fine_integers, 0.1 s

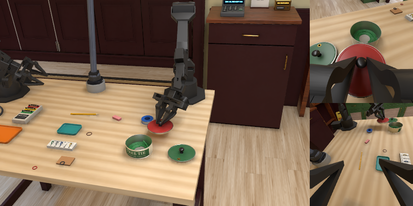R 315 -112 206, -19 78 -60, 98 15 -11, 66. L 424 389 73, 58 -38 -72, -56 -83 -2, 19. Camera 1430 516 731, -86 -12 -49, -11 99 -5
31453,-11244,20613,-15446,-16932,-6451,6600,42355,38853,7325,26069,-8165,10708,1864

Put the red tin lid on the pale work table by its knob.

31455,-11242,20605,-15449,-16943,-6453,6600,40196,40466,5252,26230,-7935,10870,1486
